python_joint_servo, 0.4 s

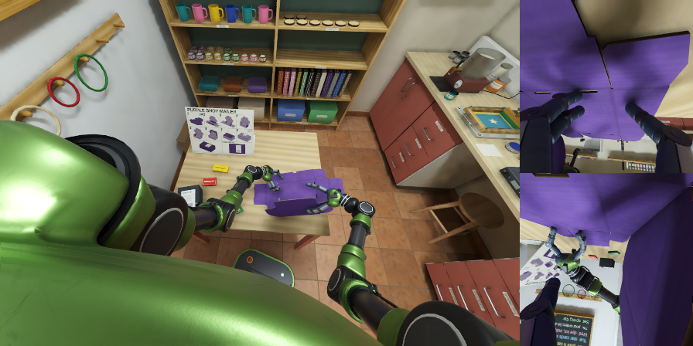R joints 11 6 71 80 -73 142, 490 -83 950, -22 86 -46, -92 -34 -20, 118, tips 0 -75 146, 12 63 150, -12 56 152. L joints 4 14 49 75 -33 145, 585 94 827, 10 -73 -68, 99 12 2, 58, tips 0 36 145, 12 -42 147, -12 -38 147. Torso joints 781. Base. Camera 94 26 1771, 47 19 -86, 38 -93 0
right.servo_j([0.197, 0.103, 1.236, 1.399, -1.277, 2.484])
right.gripper.move(0.118)
right.move_thumb(0.000, -0.075, 0.146)
right.move_index(0.012, 0.063, 0.150)
right.move_middle(-0.012, 0.056, 0.152)
left.servo_j([0.063, 0.236, 0.862, 1.304, -0.571, 2.531])
left.gripper.move(0.058)
left.move_thumb(0.000, 0.036, 0.145)
left.move_index(0.012, -0.042, 0.147)
left.move_middle(-0.012, -0.038, 0.147)
torso.move(0.781)
base.move(0.000, 0.000, 0.000)

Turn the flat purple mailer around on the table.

right.servo_j([0.218, 0.048, 1.294, 1.451, -1.334, 2.438])
right.gripper.move(0.126)
right.move_index(0.012, 0.072, 0.148)
right.move_middle(-0.012, 0.074, 0.147)
left.servo_j([0.055, 0.236, 0.838, 1.318, -0.561, 2.518])
left.gripper.move(0.059)
left.move_thumb(0.000, 0.029, 0.144)
left.move_index(0.012, -0.044, 0.147)
left.move_middle(-0.012, -0.031, 0.146)
